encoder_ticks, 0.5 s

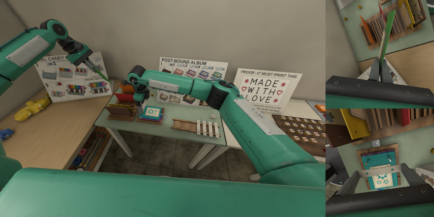R joints 79 -3 -85 76 -103 93 -6, 566 149 894, 1 0 -100, 99 -11 1, 100. L joints 89 59 -75 78 100 -88 73, 678 428 1053, 16 -30 -94, -77 56 -31, 5. Torso joints 606. Camera 133 7 1392, 64 4 -77, 6 -100 0
2946,2015,1084,2909,876,3103,1981,100,3060,2723,1192,2940,3186,1044,2874,5,606

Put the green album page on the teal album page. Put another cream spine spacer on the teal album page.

2945,1977,1075,2859,874,3103,1972,94,3041,2710,1205,2883,3286,1031,2684,0,605
